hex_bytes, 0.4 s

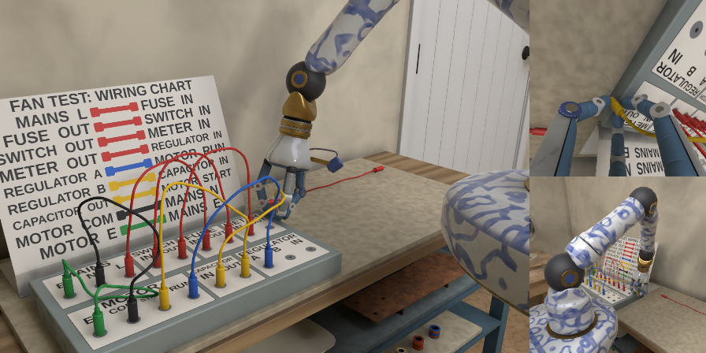R 24 396 911, -21 96 -18, -75 -27 -60, 16, tips 0 -20 147, 13 7 146, -11 7 145. Base. Camera 461, 0 34 94, 100 0 0

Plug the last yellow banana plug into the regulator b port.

80077D6D6800800800FFF8008287F07C57E07E38447DC7DF800800800
